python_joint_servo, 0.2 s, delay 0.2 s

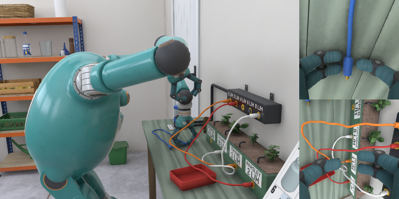R joints 109 78 -59 139 87 -86 83, 420 -149 273, 45 11 -89, 89 7 46, 24, tips 0 -21 130, 12 20 131, -12 20 131. L joints 113 40 -108 100 93 -56 -88, 448 48 1, -2 -1 -100, 98 18 -2, 22, tips 0 20 130, 12 -19 131, -12 -19 130. Torso joints 425. Base. Camera 114 -1209 497, 13 97 -20, 99 -14 -3
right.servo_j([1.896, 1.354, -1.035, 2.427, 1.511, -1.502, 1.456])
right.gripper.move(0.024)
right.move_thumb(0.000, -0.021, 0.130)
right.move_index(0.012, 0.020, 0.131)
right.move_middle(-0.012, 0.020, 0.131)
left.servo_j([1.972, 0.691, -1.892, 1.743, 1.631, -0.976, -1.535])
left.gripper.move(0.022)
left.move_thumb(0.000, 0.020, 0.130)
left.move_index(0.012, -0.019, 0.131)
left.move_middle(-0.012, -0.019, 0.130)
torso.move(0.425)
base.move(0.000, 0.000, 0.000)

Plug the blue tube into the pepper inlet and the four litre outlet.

right.servo_j([1.895, 1.354, -1.036, 2.425, 1.510, -1.501, 1.454])
right.move_middle(-0.012, 0.021, 0.131)
left.servo_j([1.958, 0.678, -1.895, 1.727, 1.619, -0.968, -1.535])
left.gripper.move(0.009)
left.move_thumb(0.000, 0.014, 0.130)
left.move_index(0.012, -0.012, 0.130)
left.move_middle(-0.012, -0.011, 0.130)
